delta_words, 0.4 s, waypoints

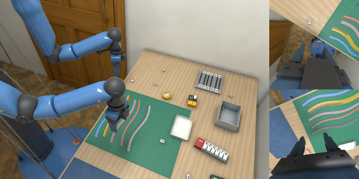R -68 731 463, 0 100 0, 52 0 85, 64. L -97 774 851, 0 100 0, -4 0 -100, 64. Base. Camera 907, 0 74 67, 100 0 0

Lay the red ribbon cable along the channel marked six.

R right 1 down 27 away 2 cw 20 close 20 L right 37 down 18 near 42 ccw 28 close 20 B500500500
